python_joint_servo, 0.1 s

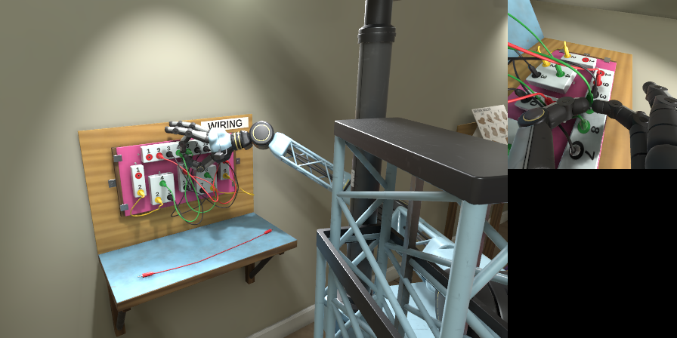R joints -73 100 120 84 -76 44 -33, -440 773 1064, -96 17 -21, -22 -10 97, 3, tips 0 -18 160, 30 96 176, 0 9 159, -30 95 176. Torso joints 334. Base. Camera -368 -366 1342, 14 95 -29, 99 -15 -1
arm.servo_j([-1.268, 1.741, 2.098, 1.463, -1.330, 0.768, -0.578])
arm.gripper.move(0.003)
arm.move_thumb(0.000, -0.018, 0.160)
arm.move_index(0.030, 0.096, 0.176)
arm.move_middle(0.000, 0.009, 0.159)
arm.move_ring(-0.030, 0.095, 0.176)
torso.move(0.334)
base.move(0.000, 0.000, 0.000)

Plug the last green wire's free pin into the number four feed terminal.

arm.servo_j([-1.269, 1.742, 2.099, 1.460, -1.331, 0.767, -0.580])
arm.gripper.move(0.000)
arm.move_thumb(0.000, 0.001, 0.147)
arm.move_middle(0.000, -0.014, 0.143)
arm.move_ring(-0.030, 0.094, 0.176)
